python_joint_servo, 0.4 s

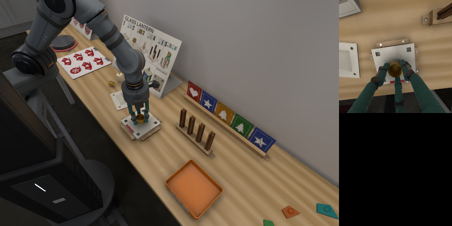R joints 64 56 36 111 -9 37 86, -44 -449 845, 0 0 -100, -57 -82 0, 41. Torso joints 730. Base. Camera -571 -370 1490, 60 -25 -76, -36 -93 2
arm.servo_j([1.109, 0.977, 0.634, 1.942, -0.164, 0.653, 1.496])
arm.gripper.move(0.041)
torso.move(0.730)
base.move(0.000, 0.000, 0.000)

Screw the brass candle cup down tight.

arm.servo_j([1.011, 1.094, 0.671, 1.858, -0.190, 0.718, 2.329])
arm.gripper.move(0.031)
